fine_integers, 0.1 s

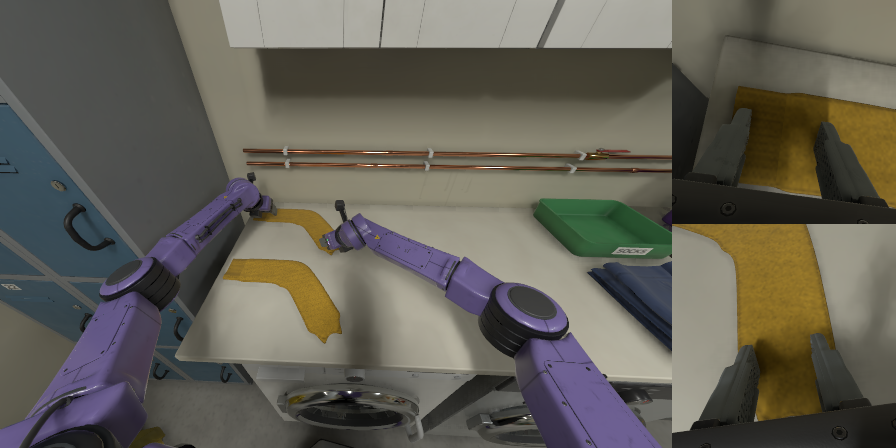R 659 144 20, 52 48 -70, 68 -73 0, 45. L 762 419 20, 61 9 -79, 14 -99 0, 55. Base. Head 11 40. Camera 133 17 542, 75 15 -64, 20 -98 0
65920,14432,2040,-24790,-9793,-10322,4540,76220,41948,2048,-29218,-2088,-10079,5529,0,0,0,2005,6996

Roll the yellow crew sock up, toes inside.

65938,14434,1785,-24815,-9793,-10272,4541,76275,41972,1874,-29224,-2084,-10062,5530,-1,0,3,2002,6997
